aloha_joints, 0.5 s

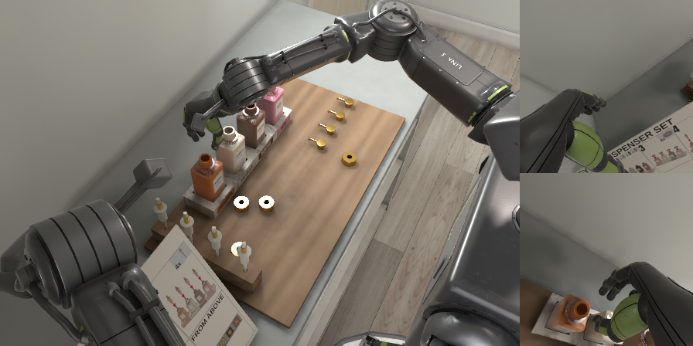R joints 101 22 -98 84 66 -76 75, 602 -70 187, -1 0 -100, 99 -15 -1, 31, tips 15 24 124, 24 70 125, 6 70 125, -10 40 66, -22 39 60. L joints -12 126 35 95 112 -70 25, 467 356 411, 0 0 -100, -100 0 0, 96, tips 15 12 123, 21 -106 124, 4 -106 125, -13 -107 122, -28 -104 102. Torso joints 440. Base. Camera 158 455 920, 32 -54 -78, -86 -51 -1
[-0.208, 2.195, 0.609, 1.649, 1.962, -1.221, 0.438, 1.00, 0.015, 0.012, 0.123, 0.021, -0.106, 0.124, 0.004, -0.106, 0.125, -0.013, -0.107, 0.122, -0.028, -0.104, 0.102, 1.769, 0.379, -1.714, 1.465, 1.147, -1.322, 1.307, 0.32, 0.015, 0.024, 0.124, 0.024, 0.070, 0.125, 0.006, 0.070, 0.125, -0.010, 0.040, 0.066, -0.022, 0.039, 0.060, 0.440, 0.000, 0.000, 0.000]

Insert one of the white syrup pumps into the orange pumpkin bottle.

[-0.207, 2.196, 0.610, 1.650, 1.963, -1.221, 0.440, 1.00, 0.015, 0.012, 0.123, 0.021, -0.106, 0.124, 0.004, -0.106, 0.125, -0.013, -0.107, 0.122, -0.028, -0.104, 0.102, 1.740, 0.036, -1.671, 1.167, 1.149, -1.362, 1.323, 0.32, 0.015, 0.024, 0.124, 0.024, 0.070, 0.125, 0.006, 0.070, 0.125, -0.010, 0.040, 0.066, -0.021, 0.040, 0.060, 0.440, 0.000, 0.000, 0.000]
